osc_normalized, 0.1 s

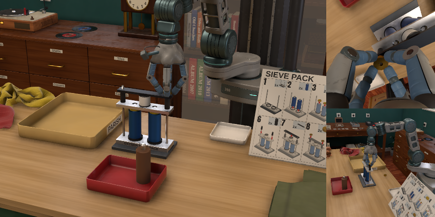R 602 -51 228, 0 0 -100, -89 -45 0, 25, tips 0 -22 157, 22 0 157, 0 22 157, -22 0 158. Base. Camera 1859 668 777, -79 -46 -39, -51 86 1

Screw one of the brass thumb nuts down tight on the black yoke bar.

[0.000, -0.002, 0.008, 0.000, 0.000, 0.183, 0.59, 0.000, -0.022, 0.001, 0.024, 0.000, 0.001, 0.000, 0.025, 0.001, -0.023, 0.000, 0.000, 0.000, 0.000, 0.000]
